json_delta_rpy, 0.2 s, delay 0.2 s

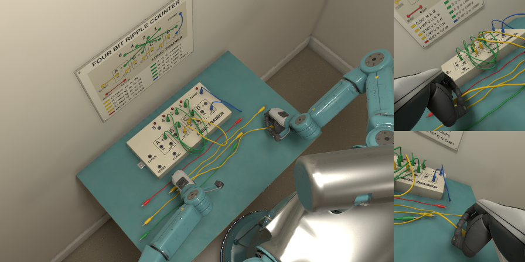R 367 -224 66, 7 24 -97, 88 -46 -6, 0, tips 18 38 106, 19 53 108, 7 45 64. L 422 142 67, 1 -16 -99, -100 -4 -1, 0, tips 18 -38 106, 19 -53 107, 6 -44 66. Base. Camera 151 345 1387, 27 -26 -93, -69 -73 0

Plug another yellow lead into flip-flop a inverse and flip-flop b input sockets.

{"right": {"position": {"x": 28.2, "y": 34.5, "z": 17.6}, "rotation": {"roll": 5.6, "pitch": -2.0, "yaw": 4.7}}, "left": {"position": {"x": 23.0, "y": 8.1, "z": 18.3}, "rotation": {"roll": -3.6, "pitch": 0.0, "yaw": 0.0}}}
